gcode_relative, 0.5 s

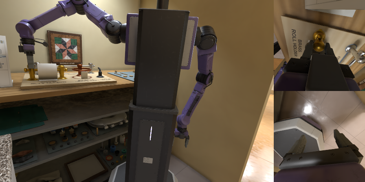R 199 -242 420, 0 0 -100, 0 -100 0, 94. L 20 738 955, 0 0 -100, 74 67 0, 42. Base. Camera -774 35 1082, 96 7 -27, 10 -99 7

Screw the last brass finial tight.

T2 G91 G1 X0.1 Y0.6 Z2.7 A0.0 B0.0 C12.6 S42.1
